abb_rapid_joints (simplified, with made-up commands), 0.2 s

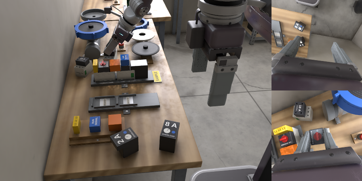R joints 23 46 65 42 -49 -11 -142, 567 -368 90, 58 -9 -81, -17 -99 -2, 39. L joints 2 9 20 120 0 31 -2, 364 197 314, 0 0 -100, 0 100 0, 94. Torso joints 868. Base. Camera 522 557 590, -5 -78 -62, -100 8 -3
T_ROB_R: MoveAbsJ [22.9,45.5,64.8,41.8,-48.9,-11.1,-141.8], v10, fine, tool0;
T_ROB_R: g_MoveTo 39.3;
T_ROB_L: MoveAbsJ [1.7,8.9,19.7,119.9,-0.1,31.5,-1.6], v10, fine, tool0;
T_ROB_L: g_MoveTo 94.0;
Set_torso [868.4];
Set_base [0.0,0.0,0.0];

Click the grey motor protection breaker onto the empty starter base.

T_ROB_R: MoveAbsJ [22.9,36.6,62.0,52.9,-53.6,-11.7,-138.3], v300, fine, tool0;
T_ROB_R: g_MoveTo 0.4;
T_ROB_L: MoveAbsJ [1.7,8.9,19.8,120.0,-0.1,31.4,-1.7], v10, fine, tool0;
Set_base [0.0,0.2,0.0];
